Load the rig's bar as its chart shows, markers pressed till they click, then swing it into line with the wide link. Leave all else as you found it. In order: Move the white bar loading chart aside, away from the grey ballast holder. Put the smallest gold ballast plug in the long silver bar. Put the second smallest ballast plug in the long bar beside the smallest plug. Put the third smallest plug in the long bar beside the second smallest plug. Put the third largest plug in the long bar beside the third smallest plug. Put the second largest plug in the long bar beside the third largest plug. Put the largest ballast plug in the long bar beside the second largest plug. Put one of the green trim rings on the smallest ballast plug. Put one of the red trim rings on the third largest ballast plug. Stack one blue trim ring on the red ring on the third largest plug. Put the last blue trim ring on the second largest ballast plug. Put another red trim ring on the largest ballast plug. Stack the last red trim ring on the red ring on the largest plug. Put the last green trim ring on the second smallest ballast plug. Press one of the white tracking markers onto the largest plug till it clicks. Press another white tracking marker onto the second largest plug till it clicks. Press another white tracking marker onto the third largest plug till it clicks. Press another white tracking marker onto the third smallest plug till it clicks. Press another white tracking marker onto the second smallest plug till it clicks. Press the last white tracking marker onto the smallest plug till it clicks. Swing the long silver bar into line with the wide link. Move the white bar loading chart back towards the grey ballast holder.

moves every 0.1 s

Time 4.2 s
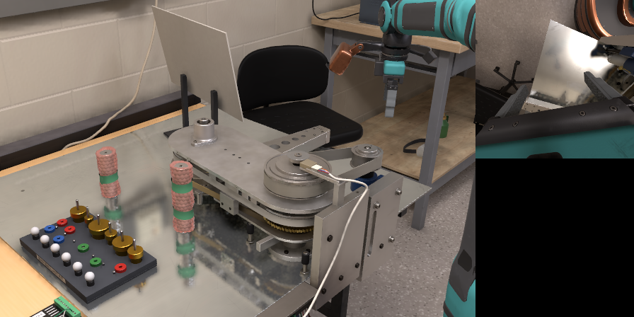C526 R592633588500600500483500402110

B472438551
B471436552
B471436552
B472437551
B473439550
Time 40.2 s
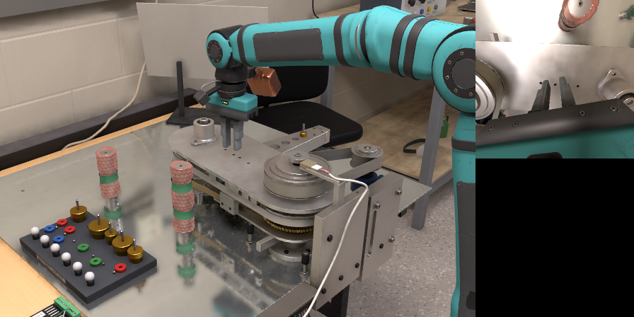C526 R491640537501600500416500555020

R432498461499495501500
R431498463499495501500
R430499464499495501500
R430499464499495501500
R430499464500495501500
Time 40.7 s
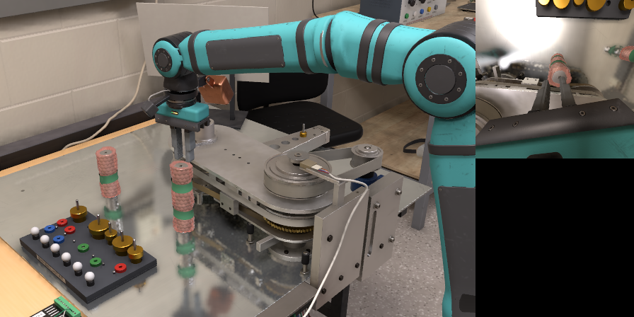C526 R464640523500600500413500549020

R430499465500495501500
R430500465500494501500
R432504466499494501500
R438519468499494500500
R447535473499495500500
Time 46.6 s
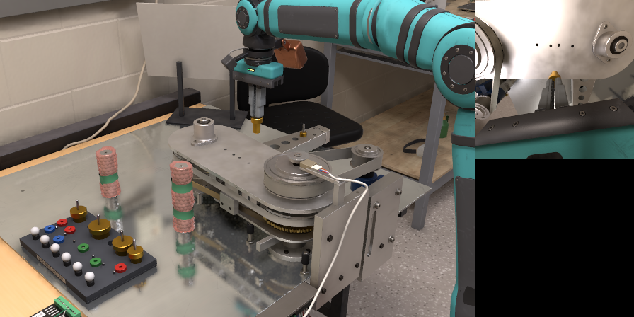C526 R509627558499600499421500561005

R536499571501505499500
R534499572500505500500
R533499573500505500500
R533499573501505500500
R533499573501504500500
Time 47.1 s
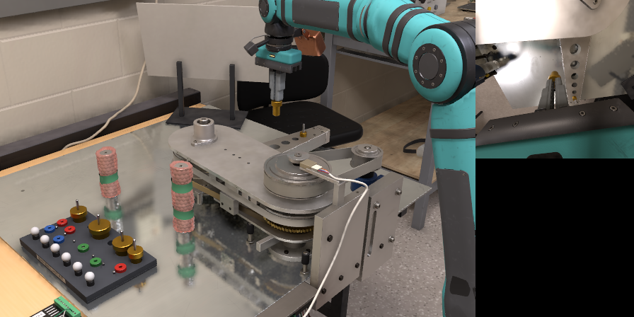C526 R521627583500600499425500566005

R533499573501505500500
R532501572501505500500
R531510568500505500500
R529523563500505500500
R524541551500505500500
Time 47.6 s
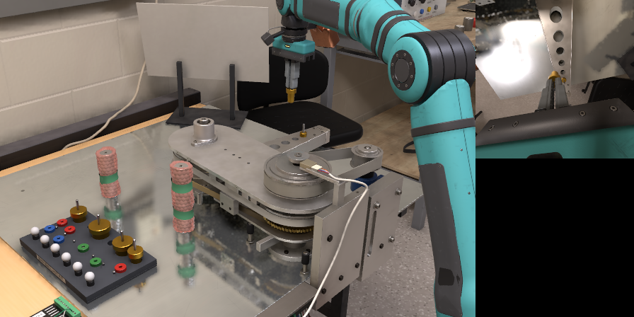C526 R532628611500600499429500571005

R518556538501505500500
R512566524501505500500
R507567513501504500500
R504558506
R502544502500502500500
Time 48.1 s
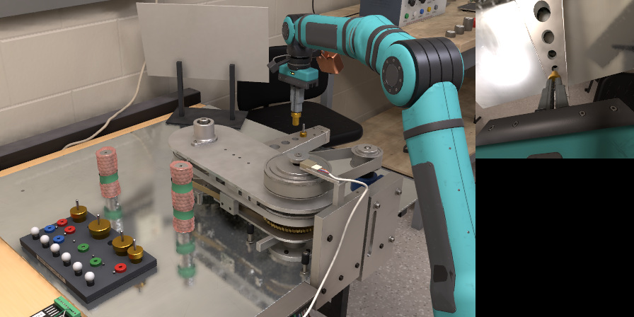C526 R538653624500600500434500575005

R502527500
R501515500
hold
hold
hold
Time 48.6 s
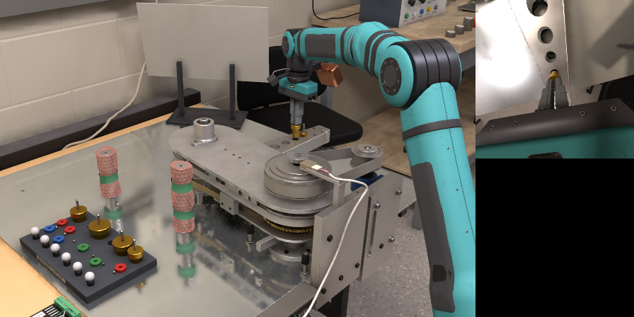C526 R538661625500600499435500576005

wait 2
R501499499
R501500499
R501502499
R501503499
R501504500
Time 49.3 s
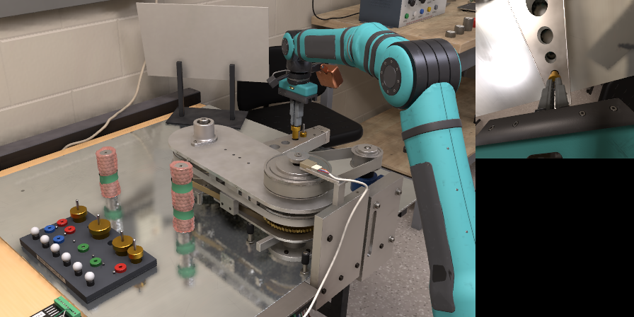C526 R538661624500600499435500576005

R501505500
R501506500
R501506499
R501506499
R501505499
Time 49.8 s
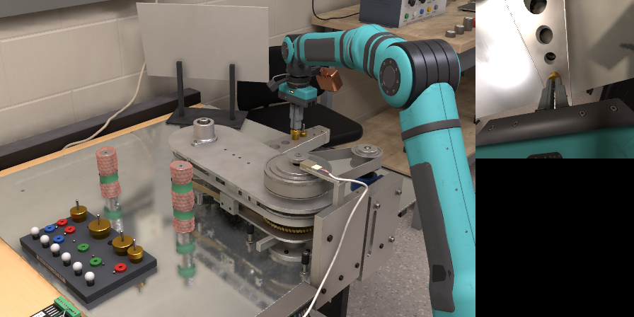C526 R538665625500600499435500576005

R501506499
R502506499
R502506499
R501505500
R501505500
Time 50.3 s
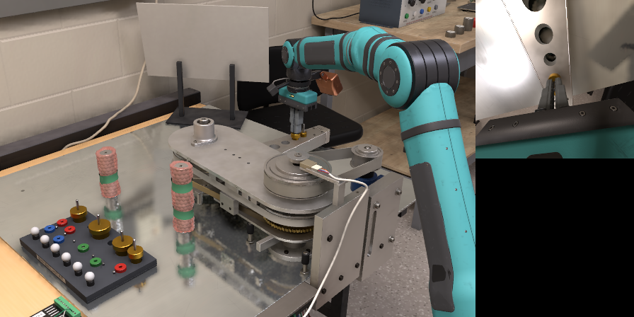C526 R538668625500600499435500576005

R501505500
R501504499
R501502499
hold
hold
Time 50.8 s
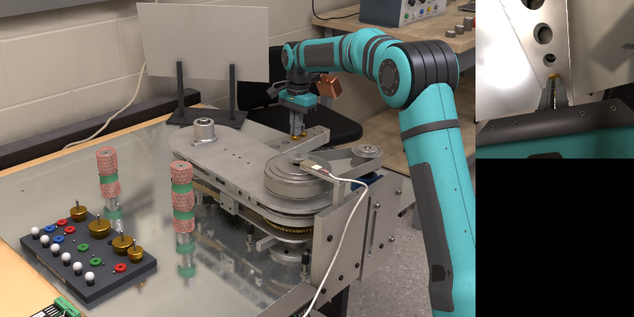C526 R538669625500600500435500576005

hold
hold
hold
R501499499
hold
hold
R501500499500500500515
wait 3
R501497499
R501494499
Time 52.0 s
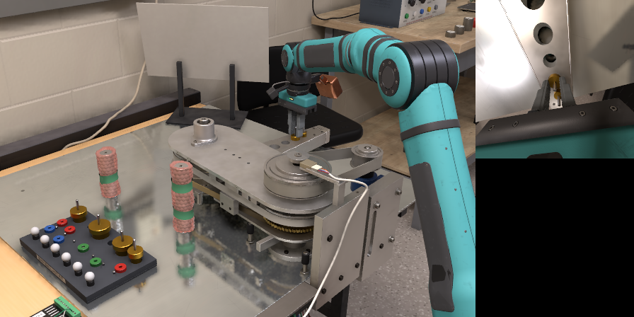C526 R538670624500600500435500576020

R500484499
R500469498
R495454491
R486445480
R476446465500501500500
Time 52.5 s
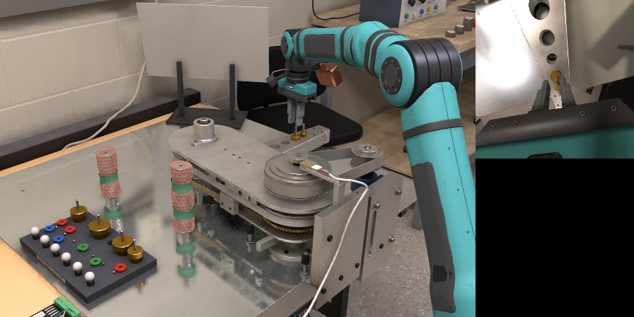C526 R536658622500600500435500576020

R467453453
R462462445
R459471440500501500500
R457479437
R456483436
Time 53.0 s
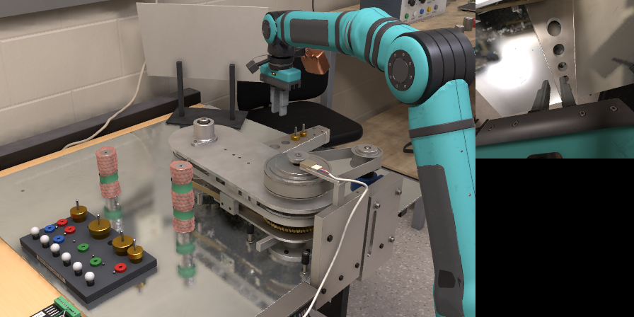C526 R522644602500600500436500577020

R455487435
R455490435500501500500
R455493434
R455494434499501501500
R455496434499501501500
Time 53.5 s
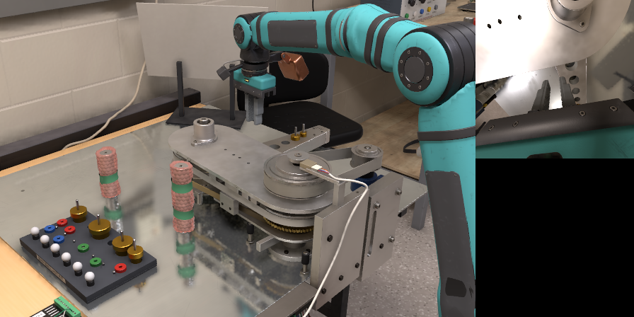C526 R504641577501600501437500577020

R455497434
R455498434
R455498434
R455498434500501500500
R455498434
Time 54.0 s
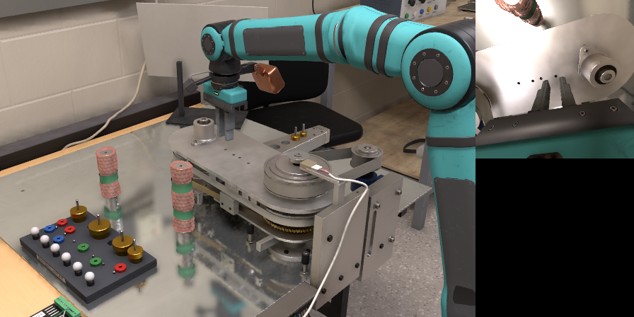C526 R487640551500600500437500578020

R455499434
R455498434499501501500
R455498434
R454499434
R454499434
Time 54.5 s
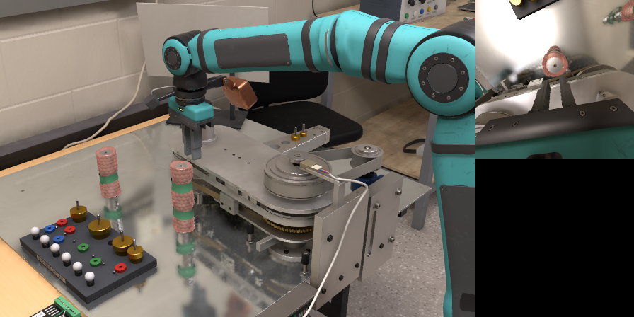C526 R471640528500600500438500579020

R454499434499501500500
R454499434
R454500435
R457510438
R461526444500501501500
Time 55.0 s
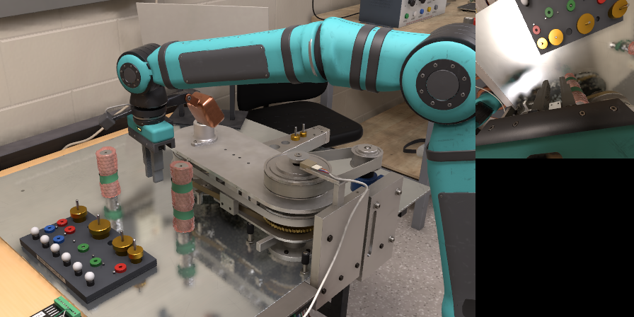C526 R452641501501600500439500579020

R469543455
R479557468
R488558481
R494550490
R498535496
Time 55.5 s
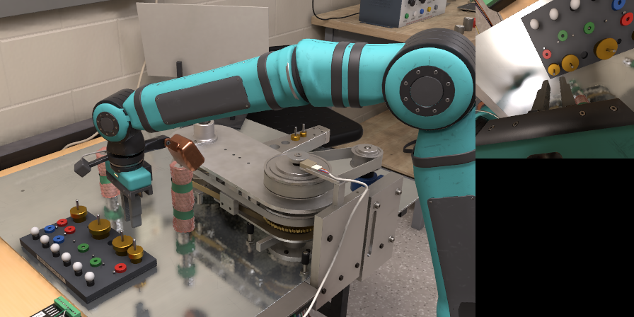C526 R443660488500600500440500580020

R500521498
R501510499
R501504499
hold
hold
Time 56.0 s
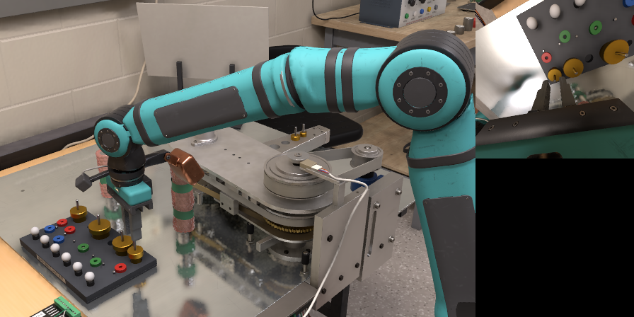C526 R443666488500600500440500580020

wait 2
R501501499
R501505500
R501513500
R501519500
R501519500
